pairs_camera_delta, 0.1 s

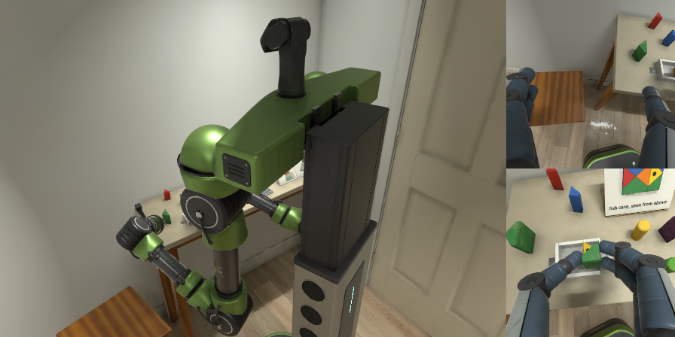R -225 149 1493, -36 28 89, 85 -30 44, 18, tips 0 -17 145, 12 18 146, -12 19 147. L -383 218 1223, -45 26 85, 78 -34 52, 126, tips 0 75 145, 12 -74 147, -12 -74 147. Base. Camera 1791, -3 -86 -51

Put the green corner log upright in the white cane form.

R: position x=+1 y=+20 z=+12 grip=-15 thumb thumb_x=+0 thumb_y=+5 thumb_z=-1 index index_x=+0 index_y=-4 index_z=-2 middle middle_x=+0 middle_y=-4 middle_z=-1 | L: position x=+0 y=+0 z=+0 index index_x=+0 index_y=+0 index_z=+0 middle middle_x=+0 middle_y=+0 middle_z=+0
